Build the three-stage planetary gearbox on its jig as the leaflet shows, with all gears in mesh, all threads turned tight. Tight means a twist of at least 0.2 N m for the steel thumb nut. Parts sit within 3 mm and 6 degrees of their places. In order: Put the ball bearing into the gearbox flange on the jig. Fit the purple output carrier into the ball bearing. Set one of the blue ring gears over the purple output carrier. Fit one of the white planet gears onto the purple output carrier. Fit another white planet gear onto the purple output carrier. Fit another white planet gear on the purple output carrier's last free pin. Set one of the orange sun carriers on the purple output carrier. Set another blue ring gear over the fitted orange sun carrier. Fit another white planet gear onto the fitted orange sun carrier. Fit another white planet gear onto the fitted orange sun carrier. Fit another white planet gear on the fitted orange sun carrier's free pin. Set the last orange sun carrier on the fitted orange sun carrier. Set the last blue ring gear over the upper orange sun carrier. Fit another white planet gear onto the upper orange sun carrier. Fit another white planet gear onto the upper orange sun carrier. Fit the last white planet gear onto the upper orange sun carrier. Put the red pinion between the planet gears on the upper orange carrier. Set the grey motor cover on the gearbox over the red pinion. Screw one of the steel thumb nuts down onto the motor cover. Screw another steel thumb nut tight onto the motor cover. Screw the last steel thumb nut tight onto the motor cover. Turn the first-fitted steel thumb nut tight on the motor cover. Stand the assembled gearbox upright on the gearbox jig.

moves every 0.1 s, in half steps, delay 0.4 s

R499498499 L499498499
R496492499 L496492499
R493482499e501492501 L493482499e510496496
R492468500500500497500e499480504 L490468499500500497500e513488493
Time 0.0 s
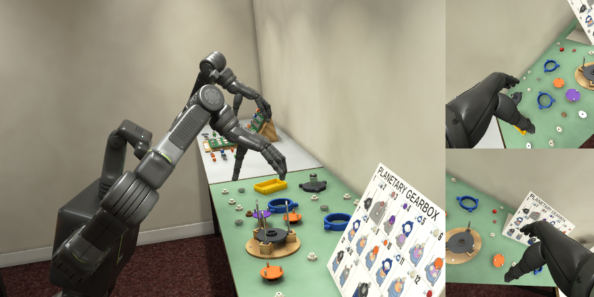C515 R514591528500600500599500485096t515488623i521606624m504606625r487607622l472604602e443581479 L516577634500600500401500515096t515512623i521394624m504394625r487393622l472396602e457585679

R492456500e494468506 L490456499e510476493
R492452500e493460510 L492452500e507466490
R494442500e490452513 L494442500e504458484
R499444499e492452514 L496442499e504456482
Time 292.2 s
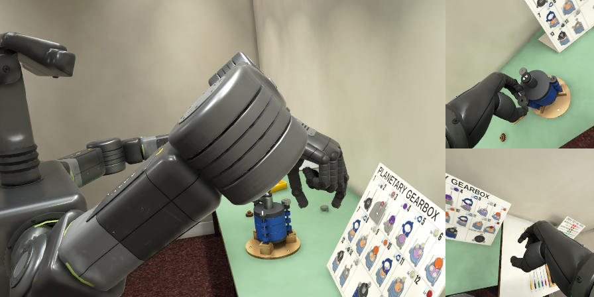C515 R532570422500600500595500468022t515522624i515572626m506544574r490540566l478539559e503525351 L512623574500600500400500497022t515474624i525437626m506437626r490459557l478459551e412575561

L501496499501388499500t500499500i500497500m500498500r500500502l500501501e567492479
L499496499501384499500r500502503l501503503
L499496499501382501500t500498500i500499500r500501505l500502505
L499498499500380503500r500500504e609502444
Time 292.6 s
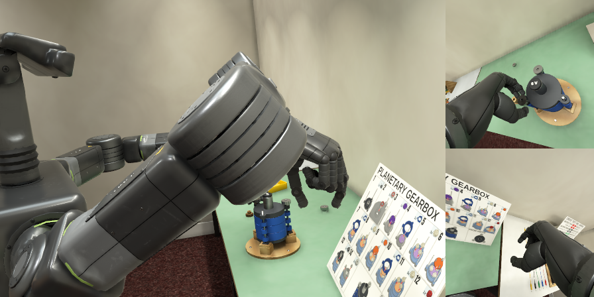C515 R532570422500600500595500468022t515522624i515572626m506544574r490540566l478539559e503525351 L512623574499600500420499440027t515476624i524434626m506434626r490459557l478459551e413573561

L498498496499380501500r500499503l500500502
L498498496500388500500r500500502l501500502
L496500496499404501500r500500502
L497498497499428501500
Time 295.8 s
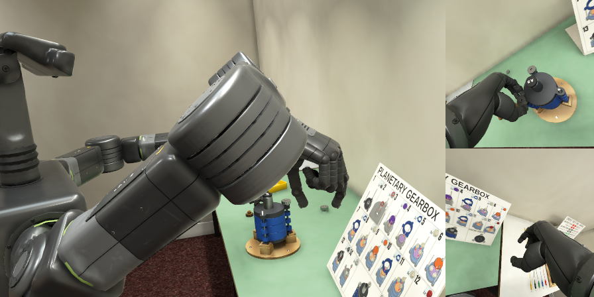C515 R532570422500600500595500468022t515522624i515572626m506544574r490540566l478539559e503524351 L512623573499600500404499473019t516471624i523438625m506437625r490459557l478459553e411574561

hold
hold
L497498500500484500500t498493499i500504499m500504499
L497498500500466500500t499498500i500501500m500501500
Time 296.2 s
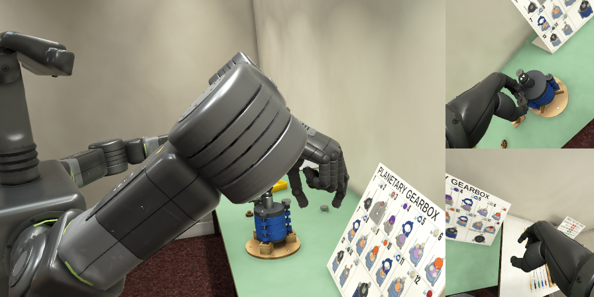C515 R533570422500600500595500468022t515522624i515572626m506544574r490540566l478539559e503524351 L512623573500600500401500514019t516472624i523438625m506437625r490458557l478458551e414577560

L497496500501444501500t501500500i500499500m500499500
L499498501500426503500t501501500i499498500
L499498501500416500500t501502500i499498500m500499500
L499498499499410499500t500502500i499499500m500498500
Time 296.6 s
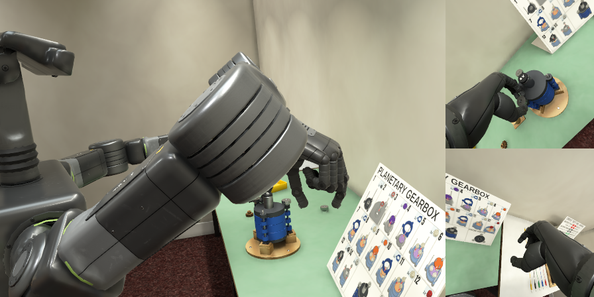C515 R532570422500600500595500468022t515522624i515572626m506544574r490540566l478539559e503524351 L512623574501600500401501512019t515472624i523439625m506437625r490458556l478458551e413577560

L500496497500406500500
L500498497500396500500
L500498497500388500500t500499500e575494477
L500498497500382500500i501497500m500499500r500501502l500501502
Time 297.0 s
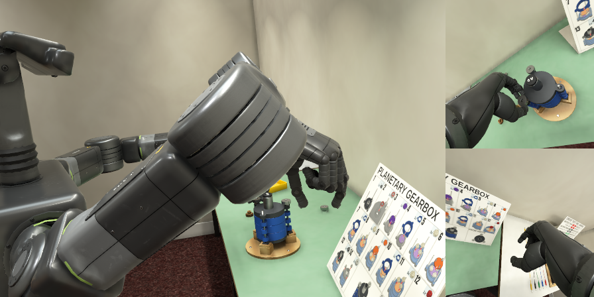C515 R532570422500600500595500468022t515522624i515572626m506544574r490540566l478539559e503524351 L512623574499600500406499466023t515474624i523435626m506436625r490458556l478458551e411574561

L500496500501380501500t500499500r500501504l501502503
L499496499501380501500m500499500e606500444
L497496497501380501500r500500503l501501502
L497496497501390501500r500500502l500500502
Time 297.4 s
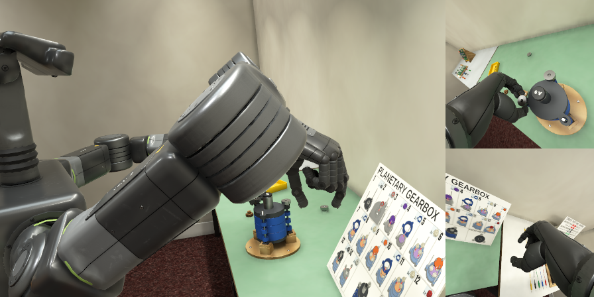C515 R532570422500600500595500468022t515522624i515572626m506544574r490540566l478539559e503524351 L512624574500600499451499413025t515475624i523435626m506434625r490458556l478458551e420573559

L497500497499406501500
L497500497499432501500
L497500497500464500500t501498500
L497498497t500499500
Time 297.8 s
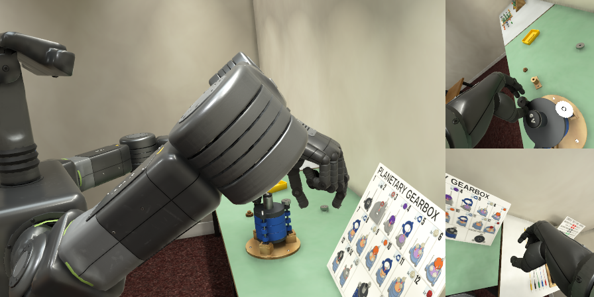C515 R533570422500600500595500468022t515522624i515572626m506544574r490540566l478539559e503524351 L512623574501600500531500405028t515475624i524432626m506433625r490459560l479460554e440573548

Lr500501502l500500501
Lt500501500
Lt500498500i500504500m500502500r500501504l501501504
L497498500500502500500t500495500i500507500m500505500
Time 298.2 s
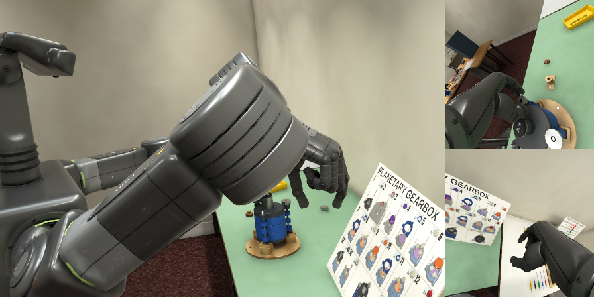C515 R533570422500600500595500468022t515522624i515572626m506544574r490540566l478539559e503524351 L512623574500600500572500431026t515474624i524432626m506433625r490459561l478460556e454574536

L499498499500504500500
L497498500500508500500t500501500i500507499m500505500
L497498500500510500500t500497499i500503499m500501499
L497498500500514500500t500492498i499505498m500503498r500500499l500500499
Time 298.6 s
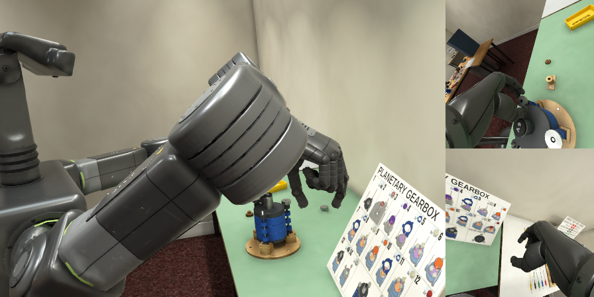C515 R532570422500600500595500468022t515522624i515572626m506544574r490540566l478539559e503524351 L512623574500600500573500431026t515474624i524433626m506433625r490460564l478460557e454574536

L499498499500522500500t501486496i499505498m500503498r500500497l500500497
L499498499500544500500t500490498i499504499m500503499l501500497e457494539
L497498500500566500500r500500497
L497498500499586499500r500500497l501499497
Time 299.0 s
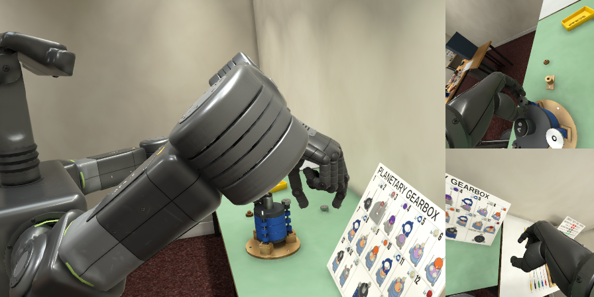C515 R533570422500600500595500468022t515522624i515572626m506544574r490540566l478539559e503524351 L512623574500600500570500429021t515473625i524438626m506437626r490460566l479461560e453574537

L497498500499596499500i499505499
L497498500500604500500t500490497i499506498m500504498r500500497e412494554
L497498500500606500500t500488497m500505498r500500497l500500498
L497498500500606500500l500500498
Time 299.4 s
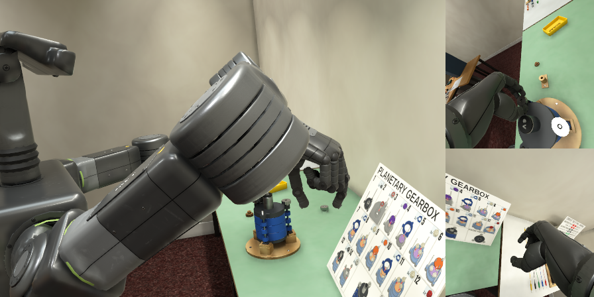C515 R533570421500600500595500468022t515522624i515572626m506544574r490540566l478539559e503524351 L512623574500600501546501411019t516471624i524438626m506437625r490460563l479461557e445573545

L497498500500604500500t499488497i499506498r500499498l500500498
L497498500499604499500l500499498e431500523
L499498501499602499500r500499499
L499498501499596499500e461496509
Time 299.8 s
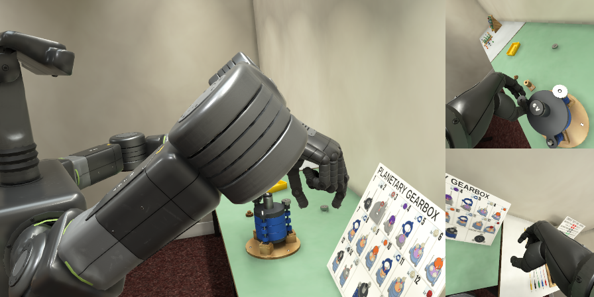C515 R532570422500600500595500468022t515522624i515572626m506544574r490540566l478539559e503524351 L512623574500600500478500403019t516471624i524438626m506437625r490460559l479460554e427573556

L499498501500590497500r499499499l500499499
L499496501500584497500
L499496501500582500500
L500496500500568500500r500498499
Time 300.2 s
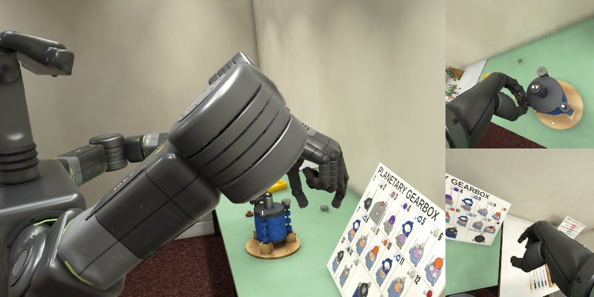C515 R532570422500600500595500468022t515522624i515572626m506544574r490540566l478539559e503524351 L512623573499600500419499442018t516471624i524438626m506437625r491459557l479459551e413573561

L500496500499540499500
L500496500
L500496500499502499500
hold
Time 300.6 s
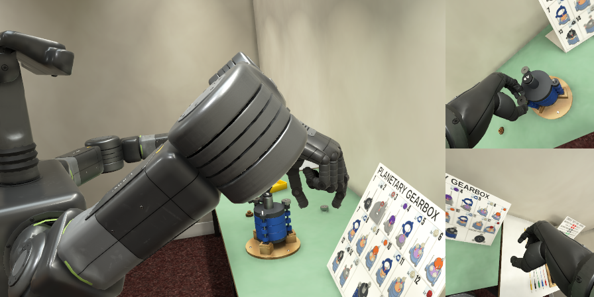C515 R532570422500600500595500468022t515522624i515572626m506544574r490540566l478539559e503524351 L512623573499600501400499498018t516471624i524438626m506437625r490459557l478458551e412575561

hold
L500498500500484500500t499490497m500504498
L500498500500466500500t499496499i499502499m500502499
L499498499501444501500t501500500i500499500m500499500
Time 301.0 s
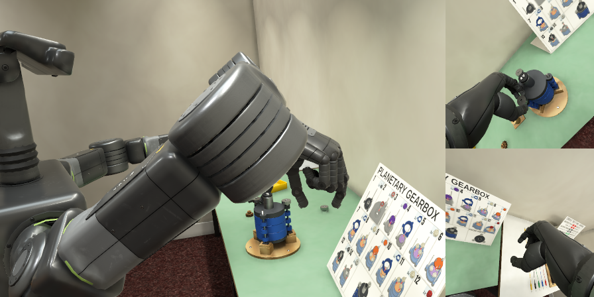C515 R532570422500600500595500468022t515522624i515572626m506544574r490540566l478539559e503524351 L512623574500600500401500516018t516471624i524438626m506437625r490457556l478458550e414576560

L497498500501426501500t501501500i500498500m500499500
L497498500500416500500t501502500i500498500m500498500
L499498499499410499500t501502500i500498500m500498500
L500496497500406500500t501503500i500498500m500497500
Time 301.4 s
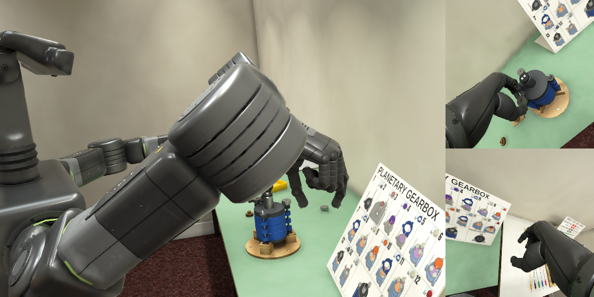C515 R532570422500600500595500468022t515522624i515572626m506544574r490540566l478539559e503524351 L512623574500600500400500509019t515471624i524438625m506436625r490457556l478458550e413576561

L500496497500398500500t500501500m500498500
L499496499500388500500i500497500r500501502l500501501e577490477
L499498499501382501500i499498500r500502506l500502505
L500496500501378501500t499500500i499499500r500502504l500502504
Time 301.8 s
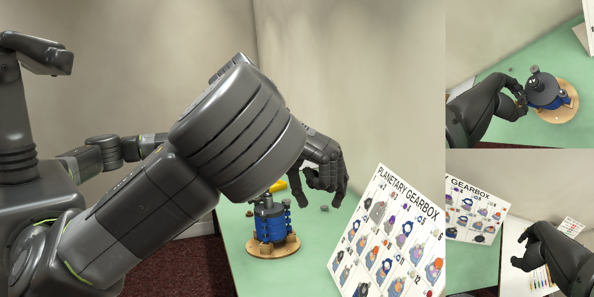C515 R532570422500600500595500468022t515522624i515572626m506544574r490540566l478539559e503524351 L512624574500600500412499452024t516473624i525435626m506434625r490457556l478458550e412573561

L500498497501380501500l501501506
L497498497501380501500r500500502e609502433
L496500496499392501500t500499500
L497496497500406500500r500500502
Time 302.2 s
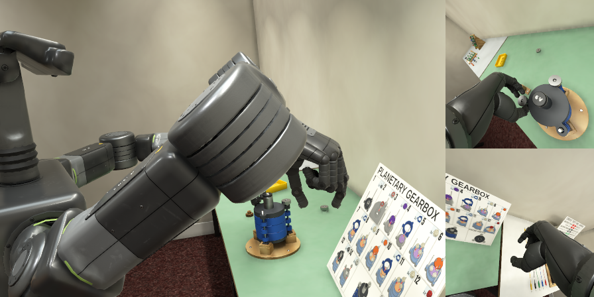C515 R532570422500600500595500468022t515522624i515572626m506544574r490540566l478539559e503524351 L512623574500600499469500405028t516475624i524432626m507432625r490458558l478459552e425572557

L496498496500432500500r500500502
L496500496500464500500
L497500497
Lr500501501
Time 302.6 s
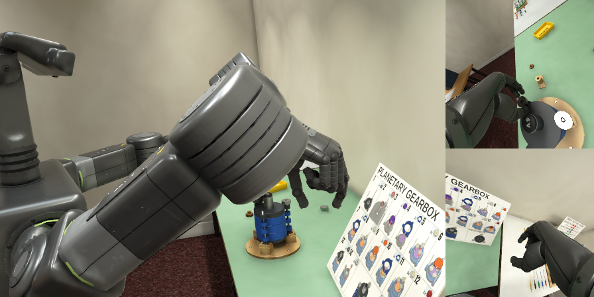C515 R533570422500600500595500468022t515522624i515572626m506544574r490540566l478539559e503524351 L512623574500600500547500412028t515475625i524432626m507432625r490459562l479461558e445573545

hold
Lt500497500i500503500m500502500r500501502l500500502
L497498500500502500500t500494500i500506500m500504500r500500502
L497498500500504500500i500506500
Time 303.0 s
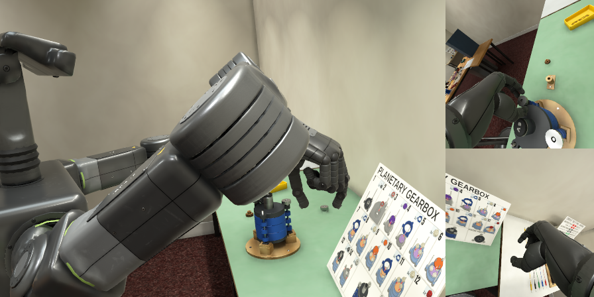C515 R533570421500600500595500468022t515522624i515572626m506544574r490540566l478539559e503524351 L512623574500600500572500431027t515474625i524432626m507432625r490459564l479460558e454573536

L497498500500506500500t500500499i500506500m500505501
L497498500500510500500i500501499m500505500
L497498500500516500500t500496499i500503499m500500499
L499498499500524500500t500490499i499504499m500500499r500500499l500500499
